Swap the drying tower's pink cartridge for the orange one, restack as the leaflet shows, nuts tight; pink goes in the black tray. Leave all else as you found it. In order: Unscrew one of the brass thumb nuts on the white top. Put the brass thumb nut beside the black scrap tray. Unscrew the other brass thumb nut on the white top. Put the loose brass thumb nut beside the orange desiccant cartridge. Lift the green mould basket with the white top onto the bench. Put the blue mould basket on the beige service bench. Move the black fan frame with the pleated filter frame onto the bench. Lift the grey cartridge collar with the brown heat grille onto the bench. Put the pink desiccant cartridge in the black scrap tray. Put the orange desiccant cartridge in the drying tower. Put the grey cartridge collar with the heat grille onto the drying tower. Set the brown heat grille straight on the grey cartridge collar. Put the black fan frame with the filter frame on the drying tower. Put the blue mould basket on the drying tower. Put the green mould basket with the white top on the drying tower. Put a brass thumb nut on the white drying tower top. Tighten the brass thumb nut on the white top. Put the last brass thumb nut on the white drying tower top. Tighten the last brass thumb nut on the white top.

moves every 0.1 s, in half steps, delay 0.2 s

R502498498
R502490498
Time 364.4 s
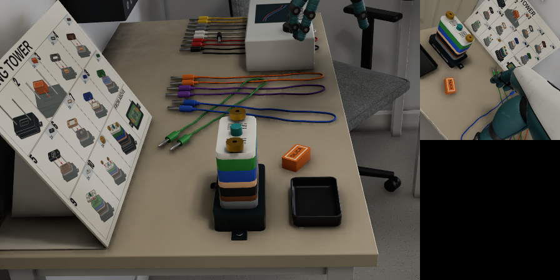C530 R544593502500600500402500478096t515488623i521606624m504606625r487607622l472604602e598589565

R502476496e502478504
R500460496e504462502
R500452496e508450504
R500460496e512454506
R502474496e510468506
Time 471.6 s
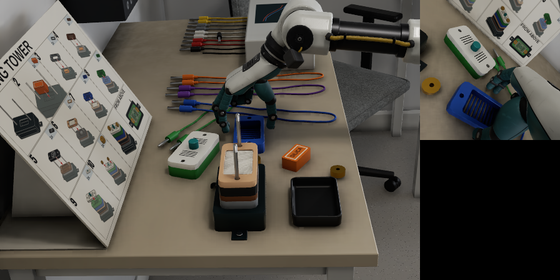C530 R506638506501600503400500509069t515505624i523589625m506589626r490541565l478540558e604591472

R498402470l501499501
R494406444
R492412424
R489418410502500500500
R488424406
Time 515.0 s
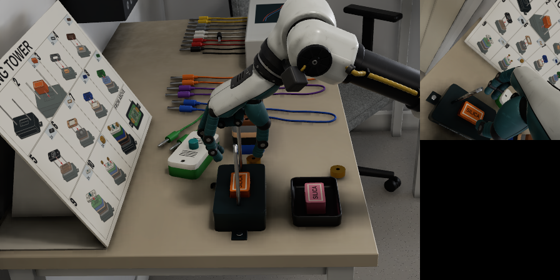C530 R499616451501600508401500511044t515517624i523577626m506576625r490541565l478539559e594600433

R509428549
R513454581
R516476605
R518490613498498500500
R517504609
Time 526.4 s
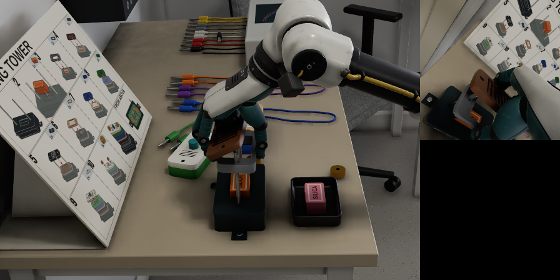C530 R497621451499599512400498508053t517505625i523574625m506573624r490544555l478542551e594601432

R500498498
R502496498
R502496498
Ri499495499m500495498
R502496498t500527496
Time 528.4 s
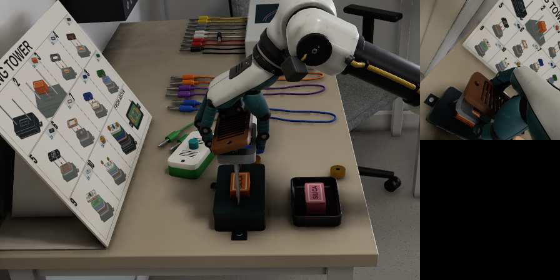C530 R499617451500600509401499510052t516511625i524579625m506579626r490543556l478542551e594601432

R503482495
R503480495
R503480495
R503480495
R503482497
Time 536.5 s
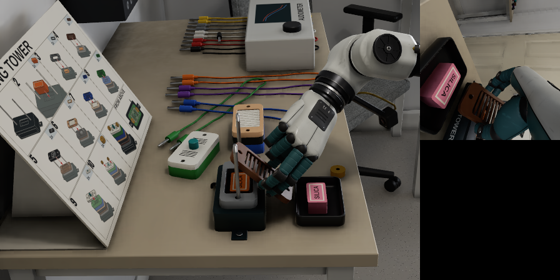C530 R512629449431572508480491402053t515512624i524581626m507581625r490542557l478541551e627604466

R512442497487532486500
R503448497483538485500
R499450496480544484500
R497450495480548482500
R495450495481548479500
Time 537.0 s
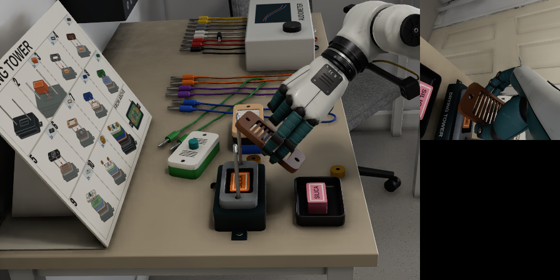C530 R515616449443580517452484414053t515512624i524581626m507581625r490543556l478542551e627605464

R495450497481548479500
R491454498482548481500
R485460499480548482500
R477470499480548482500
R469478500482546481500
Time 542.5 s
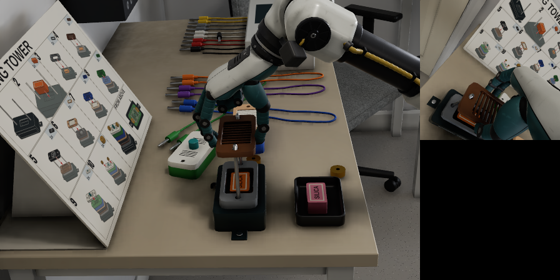C530 R499614450501600505400501510053t515512624i524581626m506581625r490543556l478542551e593600433

R500502498
hold
hold
hold
R502520498
R502546498
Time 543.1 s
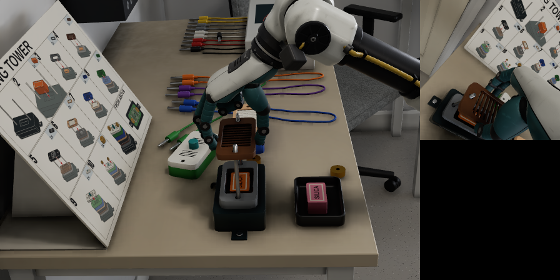C530 R499615450501600505400501510053t515513624i524581626m506581625r490543556l478542551e593600433

R503566497
R502566498
R503560497
R503548497
R503528497
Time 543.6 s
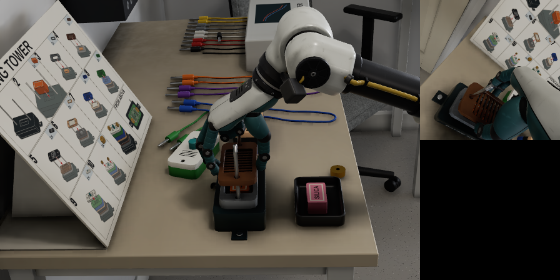C530 R499629450501600505400501510053t515512624i524581626m506581625r490543556l478542551e597603433

hold
R502498498
hold
hold
Rt500507500i500497500m500497500
Rt500501500i500500501m500500501
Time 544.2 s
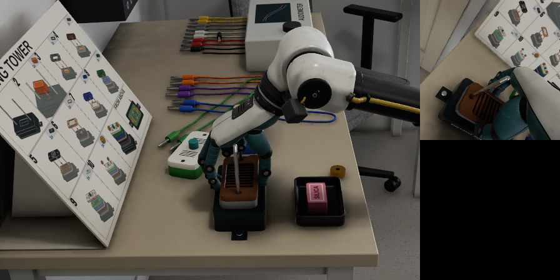C530 R499633450501600505400500510055t515511625i524582626m506582626r490543556l478542551e599603433

Rt500498500i500502500m500502500
Rt500496500i500504500m500504500
R502496498t500493500i500508499m500507499r500499502l500499501
Ri500506500r500500504l501497503
Rt500497500r500499504l500499504
Rr500497504l501498504
Rr500497504l501499505
Rr500499505
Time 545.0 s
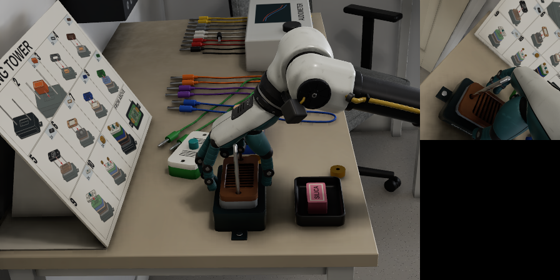C530 R499633450501600505400501510069t515505625i524589626m506589625r490543559l478540553e599603433

R502482500l500501503
R502458500r500500502l500500502
R500430500r500500501
R502412498
R502398500
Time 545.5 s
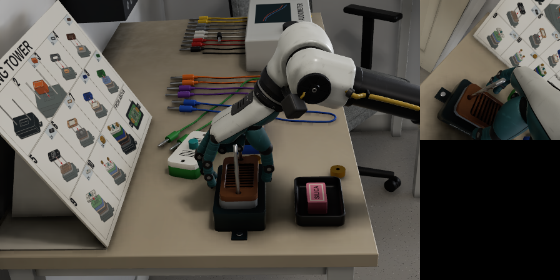C530 R499628450501600505400501510069t515505625i524589626m506589625r490540565l479539559e597602433

R502394502
R505404522
R509422549
R514446583
R516472605
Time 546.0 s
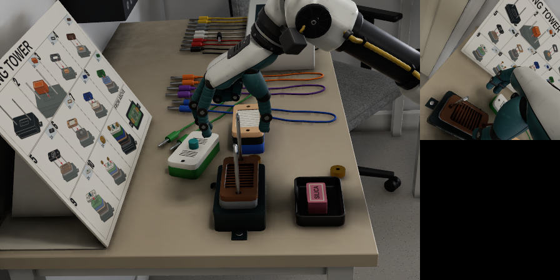C530 R499607451501600505400500510069t515505625i524589626m506589625r490540566l479539560e590598435

R519492617
R519504617
R518518611500500502500
R516540601
R516562593
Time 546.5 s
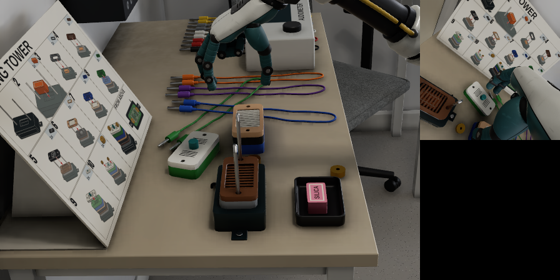C530 R502602477501600505400501510069t515505625i524589626m506589625r490540566l479539560e593592460

R515574589
R515578579
R511580559
R508572537
R505560513
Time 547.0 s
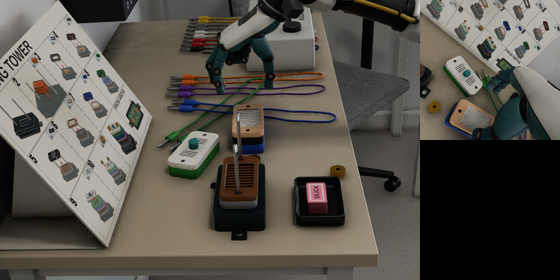C530 R506619502501600505400500510069t515505625i524589626m506589625r490540566l479539560e604589475

R502538502
R501516496
R502502498
hold
hold
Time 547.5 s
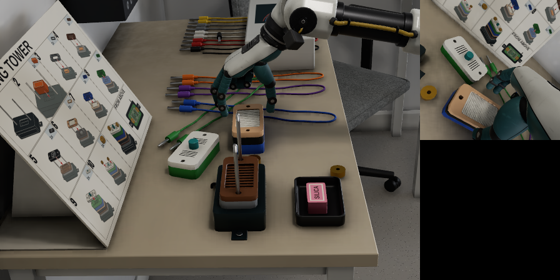C530 R506630505501600505400500510069t515505625i524589626m506589625r490540566l479539560e605590474

R502508498500498500500
R502520498500496500500
R502528498
R502528498
R503528497
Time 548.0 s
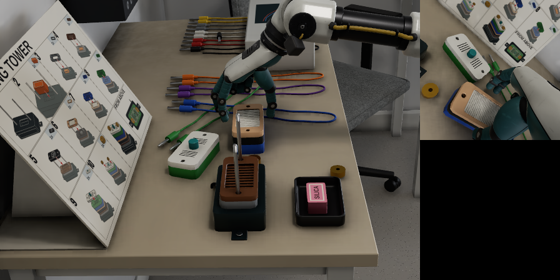C530 R506634505501600505400500508069t515505625i524589626m506589625r490540566l479539560e604591473

R503524497
R502514498
R502502498
hold
Rt500505499i500497499m500494500
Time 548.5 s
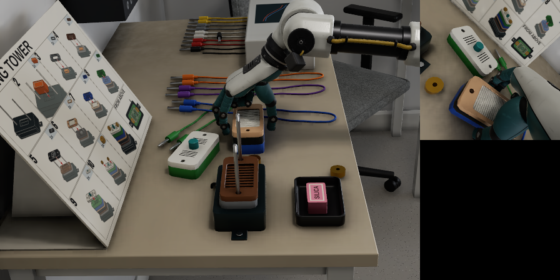C530 R506640505500600505400500508069t515505625i524589626m506589625r490540566l479539560e604592471

Rt500511499i500490499m500488500
Rt500511500i500489500
Rt500503500i500498500m500499500
Rt501510500i500499500m500497499r500500498l500501498
Rt501518498i499495499m500494498r500500497l501500497
Rt501520497i499492499m500491498r500500497l501501497
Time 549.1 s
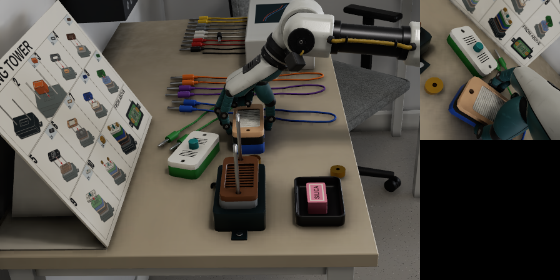C530 R506640505500600505400500508055t515511624i524581626m506581625r490540566l479539560e604592471

Rt501520497i499489499m500488498r500500497l501501497
Rr500500497
Rr500500497l500500498
Rr500500497l500500498
hold
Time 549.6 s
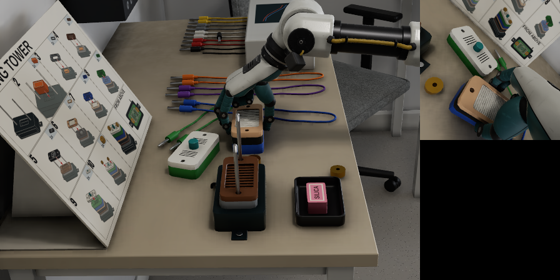C530 R506640505501600505400500508053t515514624i524582625m506581625r490540561l479540555e604592471

R502484498t500520497r500501497l500501498
R502460498
R502432498
R501412494r499501499l500501499
R500402480
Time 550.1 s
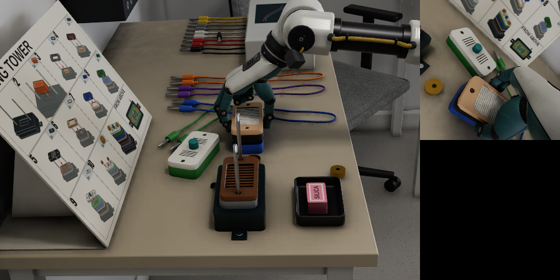C530 R506637505501600505400500508053t515514624i524581625m506581625r490541557l478541552e604592472

R497402460
R495404440r500502499
R491410422
R489420412
R488430404
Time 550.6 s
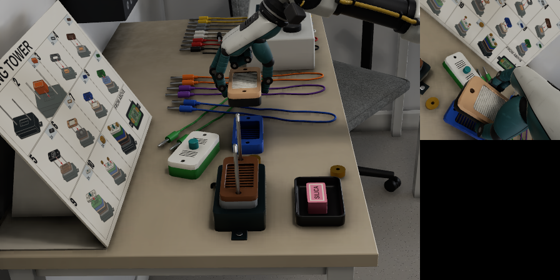C530 R505613497500600505400500508053t515514624i524581625m506581625r490543556l478542551e602590473

R488448396
R486468386
R487486384
R487494384
R488498398
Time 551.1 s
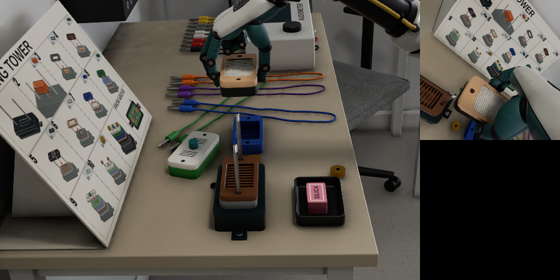C530 R502601472500600505400500508053t515514624i524581625m506581625r490543556l478542551e592594453

R491504420
R495516450
R499528476
R502528491
hold
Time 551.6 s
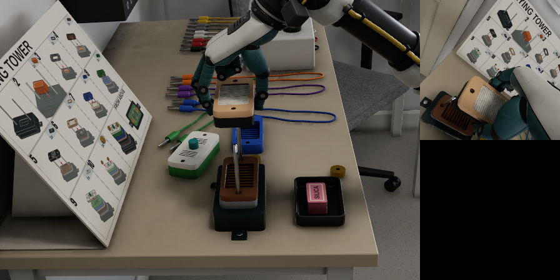C530 R499602453500600505400500508053t515514624i524581625m506581625r490543556l478542551e589596437

hold
hold
R501502496504502499500
R501510496506502499500
R501514496
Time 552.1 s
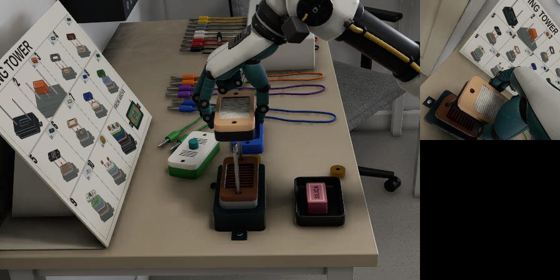C530 R499607452501600505400500508053t515514624i524581625m506581625r490543556l478542551e590598436

R502508498502502500500
R501502496
hold
R500498498
Rt502521497
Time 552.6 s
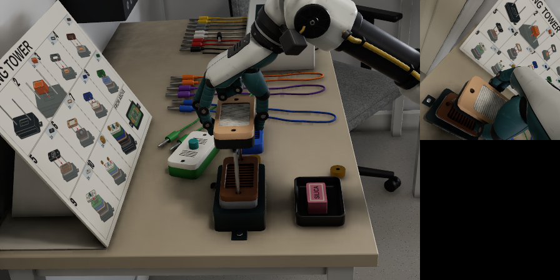C530 R499609452501600508400501510053t515514624i524581625m506581625r490543556l478542551e591598434

R500496502
R505496503
R506496501
R507498496
R503500495
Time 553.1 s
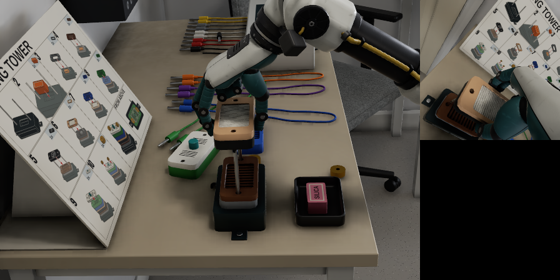C530 R499610452501600508400501510053t515513624i524581625m506581625r490543556l478542551e591598434

R501502496
hold
R502498498
hold
hold
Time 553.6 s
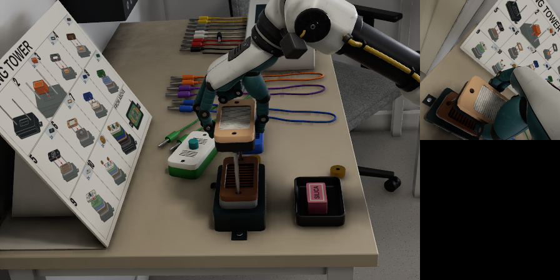C530 R499611452501600508400501510053t515513624i524581625m506581625r490543556l478542551e592599434

hold
R501502496
R501508494
R499508496
R498502500
R501500504
R505500503
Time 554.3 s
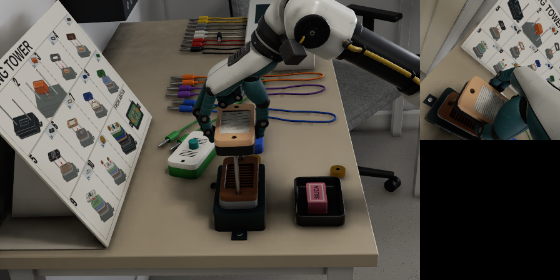C530 R499612452501600508400501510053t514513624i524581625m506581625r490543556l478542551e592599434

R508498500
R507498496
R505502495
R501506496
R500506498
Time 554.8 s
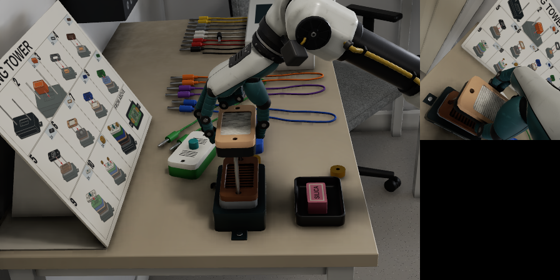C530 R499613452501600508400501509053t515513625i524581625m506581625r490543556l478542551e593600434

Rt503521496
R502496498
hold
hold
R502516498
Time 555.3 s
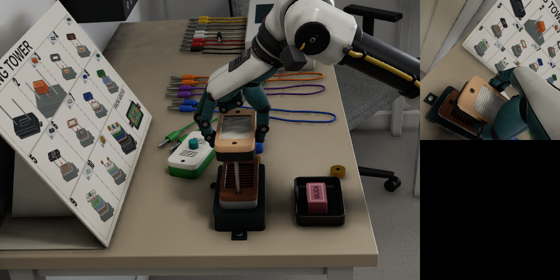C530 R499615452501600508400501510052t516513624i524581625m506581625r490543556l478542551e593600434

R502538498
R502556498
R500556498
R502550498
R502538498
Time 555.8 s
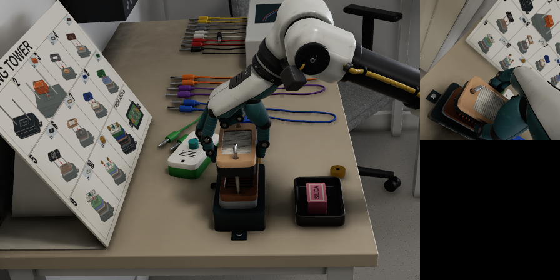C530 R499623452502600508400501509053t515513624i524581625m506581625r490543556l478542551e595601434

R502522498500500502500
hold
hold
hold
Rt501511499i500495500m499495499
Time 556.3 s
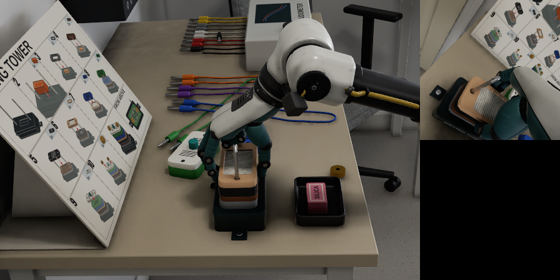C530 R499630452501600508400500509055t515511624i524582625m506581626r490543556l478542551e598603433

Rt500501500i500499500m500499500
Rt500498500i500502500m500502500
Rt500496500i500504500m500504500
Rt500492500i500509500m500509500r500499502l500499501
R502496498i500506500m500506500r500496504l501498505
Rt500496500r500499505l500499503
Rr500499503l501498503
Rt500501500r500501504l501498503
hold
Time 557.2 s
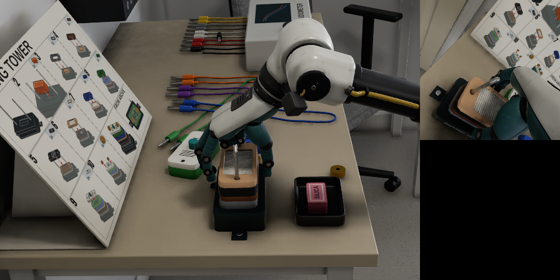C530 R499630452501600508400500509070t515504624i524589625m506589626r490541560l478540555e598603433

R502484498r500501503l500500502
R502462498r500500502
R502434498l500500501
R502416500r500499501l500500501
R502406502r500499501
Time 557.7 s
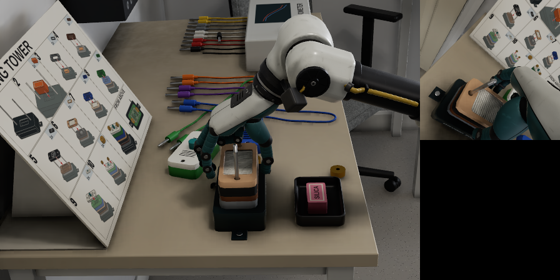C530 R499626452501600508400500509069t515504624i524589625m506589626r490541564l478539558e596602433

R503402503
R505412522
R509428551498500498500
R516454583l501500501
R518476603496500501500
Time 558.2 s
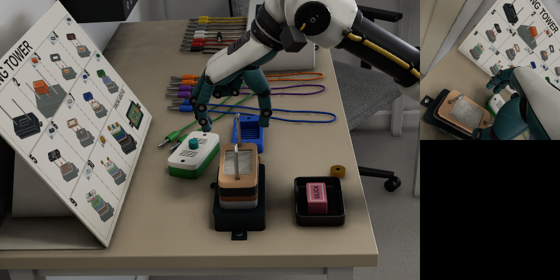C530 R499606453501600508400500509069t515505624i524589625m506589626r490540566l478539559e590597436

R519494608
R517504609
R516518603498500500500
R516538595
R517558590498500500500
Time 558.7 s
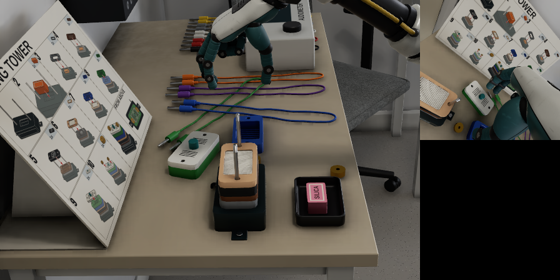C530 R503602480501600506400500509069t515505624i524589625m506589626r490540566l479539560e596591465

R514566585
R512572575498500502500
R511574561
R509576541
R507578521
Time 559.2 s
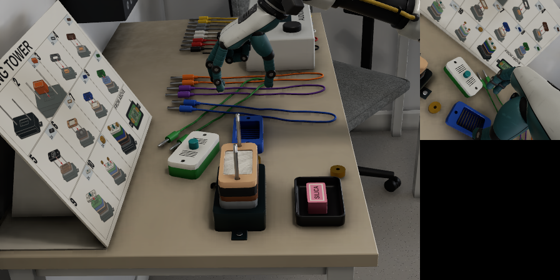C530 R505618502501600503400500509069t515505624i524589625m506589626r490540566l479539560e604588476

R503570505
R502558500
R502536498
R502516498
hold
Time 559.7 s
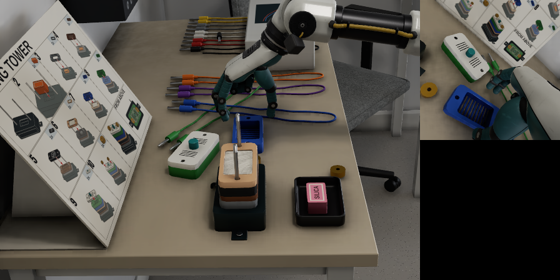C530 R506634506500600503400500509069t515505624i524589625m506589626r490540566l479539560e604590474

hold
hold
R501508496
R499524496
R500532498
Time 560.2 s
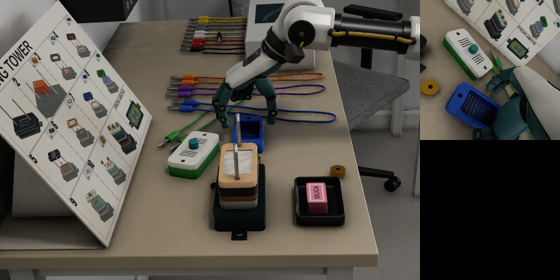C530 R506637506500600504400500509069t515505624i524589625m506589626r490540566l479539560e604591473

R500526500
R502516498500500500500
hold
hold
Rt500506500i500494500m500494500
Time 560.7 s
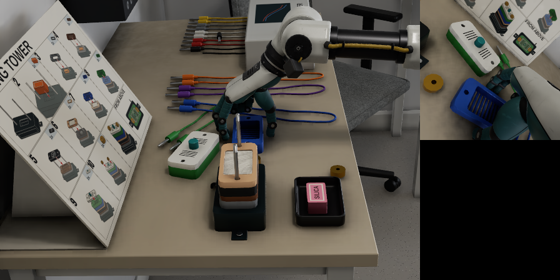C530 R506644506500600503400500509069t515505624i524589625m506589626r490540566l479539560e603592471

Rt500512500i500488500m500488500
Rt500503500i500499500m500499500
Rt500509500i500496500m500496499r500500499l500501498
Rt501516498i499493499m500494498r500500497l500500497
Rt501521497i499490499m500490498l501500497
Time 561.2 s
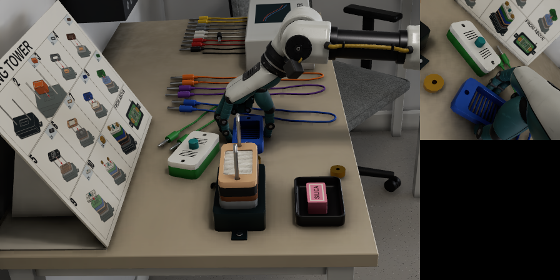C530 R506644506500600503400500509056t515512624i524583625m506583625r490540566l479539559e603592471

Rt501519497r500500497l501501497
Rt501520497i499488499m500489498r500500497l501501497
hold
Rr500500497l500500498
Rl500500498
Rr500501497l500500498
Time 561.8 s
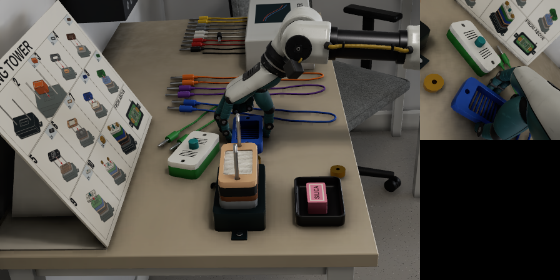C530 R506644506500600503400500509053t515514624i524581625m506582625r490540560l479540554e603592471

R502484498
R502462498
R502436500r499501499l500501499
R502416498
R502406491
